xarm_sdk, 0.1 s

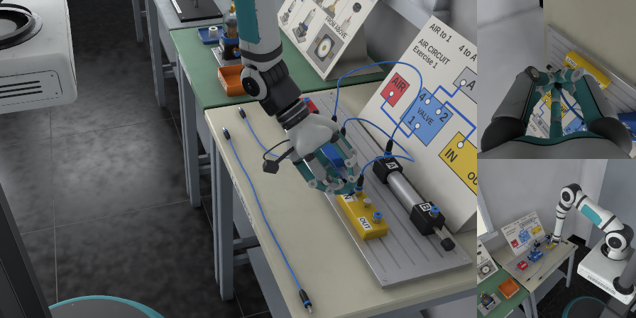R 602 -151 125, 46 -60 -66, 65 73 -21, 8, tips 0 -10 143, 10 -4 143, 10 9 143, -8 9 143, -10 -3 143. Base. Camera 206 -770 771, 22 74 -64, 96 -29 0
arm.set_servo_cartesian([602.0, -151.4, 125.1, -162.7, 46.3, 150.8])
arm.set_gripper_position(41)
arm.move_thumb(0.0, -10.3, 143.3)
arm.move_index(9.6, -4.1, 142.7)
arm.move_middle(9.5, 8.6, 143.1)
arm.move_ring(-8.2, 9.0, 143.5)
arm.move_little(-10.1, -3.4, 143.0)
base.move(0.0, 0.0, 0.0)

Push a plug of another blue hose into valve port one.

arm.set_servo_cartesian([597.4, -122.8, 135.7, -172.5, 44.2, 138.4])
arm.set_gripper_position(142)
arm.move_thumb(0.0, 13.9, 124.0)
arm.move_index(-23.8, 7.4, 110.7)
arm.move_middle(-13.9, -18.9, 111.1)
arm.move_ring(14.3, -20.5, 110.0)
arm.move_little(23.3, 7.6, 110.6)
base.move(0.0, -0.1, 0.0)
